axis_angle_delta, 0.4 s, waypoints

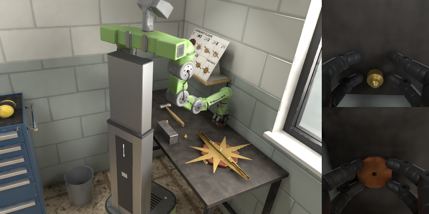R 506 -319 838, 0 0 -100, -89 47 0, 29, tips 18 -23 145, 18 22 146, -18 23 146, -18 -26 146. L 500 432 836, 0 0 -100, -88 47 0, 38, tips 19 27 147, 18 -27 146, -18 -27 146, -18 27 146. Base. Camera -1111 -904 1864, 72 50 -48, 59 -81 5

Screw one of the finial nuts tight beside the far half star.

right position: 0.0 0.0 -0.4; rotation: 0.59 0.68 0.43 0.2; gripper: 4.4; thumb: 0.0 -0.9 0.1; index: 0.0 0.9 0.1; middle: 0.0 0.8 0.0; ring: 0.0 -0.5 0.0
left position: 0.0 0.0 0.0; rotation: 0.45 0.55 -0.71 0.3; gripper: 1.6; thumb: 0.0 -1.0 0.0; index: 0.0 1.2 0.0; middle: 0.0 1.2 0.0; ring: 0.0 -1.2 0.0
base: 0.0 0.0 0.0
